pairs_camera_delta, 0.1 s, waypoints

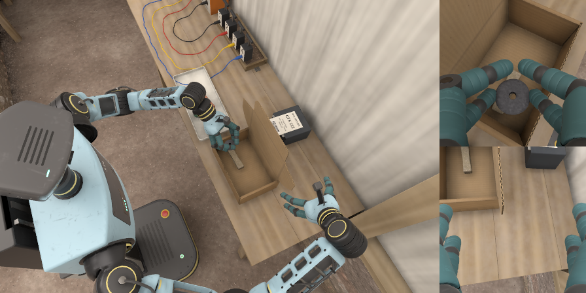R 252 135 871, -11 -29 95, 94 -34 0, 112, tips 19 -66 131, 19 66 131, -19 66 131, -19 -66 131. L 43 -9 1051, 58 68 45, -60 73 -33, 4, tips 19 12 127, 19 -7 126, -19 -24 131, -19 24 131. Base. Camera 1101, -1 -41 -91

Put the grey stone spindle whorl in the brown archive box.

R: position x=+0 y=+0 z=+0 middle middle_x=+0 middle_y=+0 middle_z=+0 | L: position x=+29 y=+38 z=-8 rotation rx=-0.7 ry=+6.2 rz=+11.0 grip=-1 thumb thumb_x=+0 thumb_y=-1 thumb_z=+0 index index_x=+0 index_y=+1 index_z=-1 middle middle_x=+0 middle_y=+19 middle_z=-6 ring ring_x=+0 ring_y=-19 ring_z=-6 | base forward=+0 left=-1 turn_left=+0.0
